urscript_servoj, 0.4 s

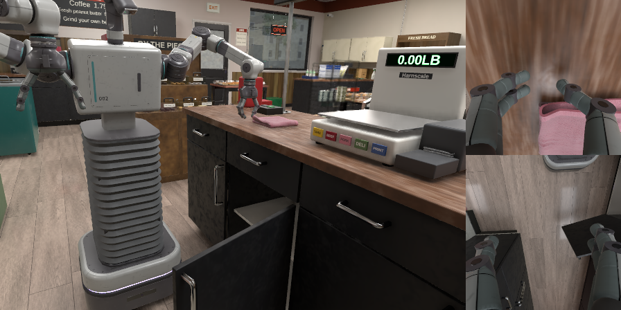R joints 144 57 -122 106 -68 90 132, 489 -251 1059, 0 0 -100, 0 100 0, 126, tips 0 -75 146, 12 74 147, -12 74 147. L joints 66 145 -81 121 -71 66 62, 190 600 931, 0 0 -100, 3 100 0, 37, tips 0 27 145, 12 -27 146, -12 -27 146. Torso joints 198. Camera 1464 -238 1185, -82 49 -30, 50 86 3
servoj([2.5050, 0.9931, -2.1310, 1.8431, -1.1786, 1.5626, 2.3068]) # right
rq_move(0) # right
set_thumb([0.000, -0.075, 0.146]) # right
set_index([0.012, 0.074, 0.147]) # right
set_middle([-0.012, 0.074, 0.147]) # right
servoj([1.1491, 2.5247, -1.4096, 2.1061, -1.2390, 1.1520, 1.0896]) # left
rq_move(180) # left
set_thumb([0.000, 0.027, 0.145]) # left
set_index([0.012, -0.027, 0.146]) # left
set_middle([-0.012, -0.027, 0.146]) # left
set_torso([0.198])

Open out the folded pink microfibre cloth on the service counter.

servoj([2.5057, 0.9925, -2.1304, 1.8422, -1.1780, 1.5634, 2.3066]) # right
servoj([1.1958, 2.4825, -1.2917, 2.0603, -1.2217, 1.2967, 1.1301]) # left
rq_move(174) # left
set_thumb([0.000, 0.029, 0.146]) # left
set_index([0.012, -0.028, 0.146]) # left
set_middle([-0.012, -0.028, 0.146]) # left
